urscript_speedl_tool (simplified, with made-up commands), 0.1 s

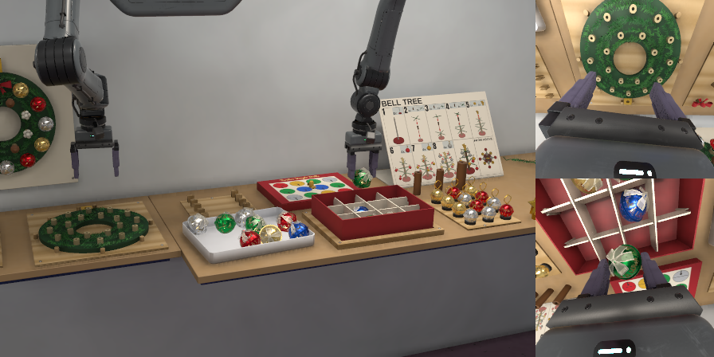R 274 684 2088, 0 100 0, -96 0 -27, 55. L -458 639 1952, 0 100 0, -98 0 -18, 94. Base. Camera 818, 0 32 95, 100 0 0

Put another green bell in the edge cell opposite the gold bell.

right: speedl(in_tool([0.011, -0.085, 0.110, 0.03, 0.01, -0.21]), a=5)
right: rq_move(132)
left: speedl(in_tool([0.000, 0.000, 0.000, 0.00, 0.00, 0.00]), a=5)
left: rq_move(0)
set_base([0.000, 0.000, 0.00])
